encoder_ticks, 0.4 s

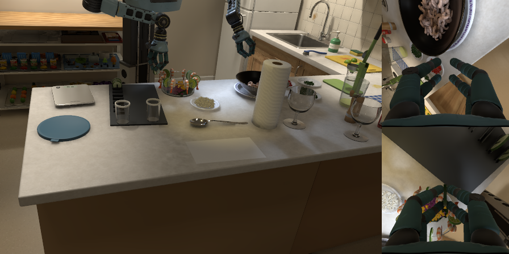R joints 64 66 -88 122 66 -82 -129, 375 -254 1048, 1 -9 -100, -99 -15 1, 3, tips 18 -10 131, 19 9 131, -19 9 131, -19 -10 131. L joints 70 70 -95 118 35 -59 76, 511 308 1075, 57 12 -81, -80 -13 -58, 15, tips 19 16 131, 19 -15 131, -19 -16 131, -19 15 131. Torso joints 914. Base. Camera 1552 -1268 1570, -59 65 -47, 70 70 9
2782,2793,1045,3441,2802,1115,578,3,18,-10,131,19,9,131,-19,9,131,-19,-10,131,2840,2848,963,3387,2442,1371,2918,15,19,16,131,19,-15,131,-19,-16,131,-19,15,131,914,0,0,2048

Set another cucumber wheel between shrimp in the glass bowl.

2803,2515,1004,3418,2730,1021,512,0,18,-8,130,19,6,130,-19,4,129,-19,-5,130,2840,2850,963,3389,2441,1372,2918,15,19,16,131,19,-16,131,-19,-16,131,-19,16,131,914,0,0,2048
